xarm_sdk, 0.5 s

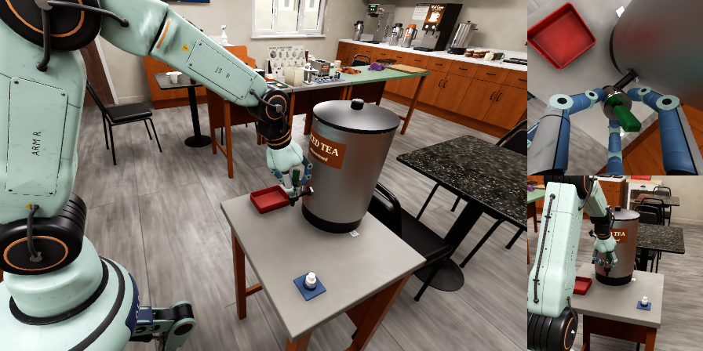R 500 26 965, 35 -2 -94, 47 -86 19, 38, tips 0 -26 146, 23 15 146, -24 13 146. Camera 211 -436 1365, 32 76 -57, 93 -37 3
arm.set_servo_cartesian([499.5, 26.2, 964.8, 168.3, -16.9, 32.0])
arm.set_gripper_position(227)
arm.move_thumb(0.0, -25.7, 145.8)
arm.move_index(23.3, 15.3, 146.3)
arm.move_middle(-24.0, 13.1, 146.2)

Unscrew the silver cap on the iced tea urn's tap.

arm.set_servo_cartesian([499.2, 25.2, 965.3, 159.4, 1.1, 89.0])
arm.set_gripper_position(134)
arm.move_thumb(0.0, -18.9, 143.8)
arm.move_index(15.9, 7.1, 142.5)
arm.move_middle(-15.3, 9.0, 142.9)
